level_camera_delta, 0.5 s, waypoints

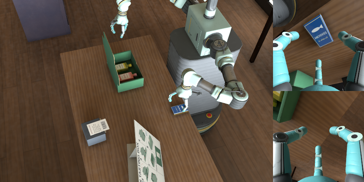R -105 1437 1608, -14 98 -13, -33 8 94, 61, tips 0 -38 147, 33 19 147, -33 19 147. L 279 1508 1065, -10 99 -4, 30 0 -95, 101, tips 0 59 147, 51 -29 147, -51 -29 147. Base. Camera 1586, 1 80 61, 100 -1 0

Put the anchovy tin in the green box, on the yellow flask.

R500500500500500500501t500500500i500500499m500500500 L499556503500500500501t500500500i500500500m500500500 B500500500
